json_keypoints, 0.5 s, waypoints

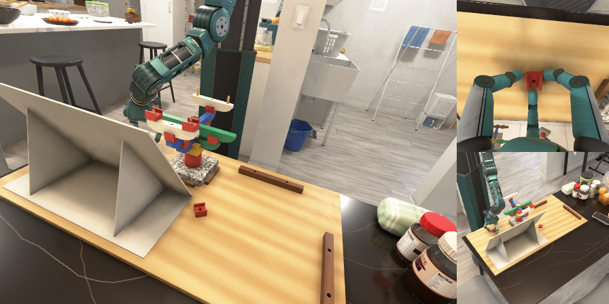R 276 -293 29, 1 0 -100, 79 62 0, 43, tips 0 -30 152, 26 15 152, -26 15 152. Base. Camera 955 -104 444, -83 13 -54, 8 99 12
{"arm": {"points": [275.4, -292.5, 148.7, 251.2, -312.1, 28.5, 301.0, -273.1, 28.8], "thumb": [0.0, -29.9, 152.2], "index": [25.9, 15.0, 152.2], "middle": [-25.9, 14.9, 152.3]}, "base": [0.0, 0.0, 0.000]}

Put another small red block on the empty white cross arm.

{"arm": {"points": [275.4, -292.2, 148.7, 256.1, -308.0, 28.6, 296.2, -276.5, 28.8], "thumb": [0.0, -22.4, 152.2], "index": [19.9, 11.5, 152.2], "middle": [-20.4, 12.1, 152.3]}, "base": [-0.1, 0.0, 0.000]}
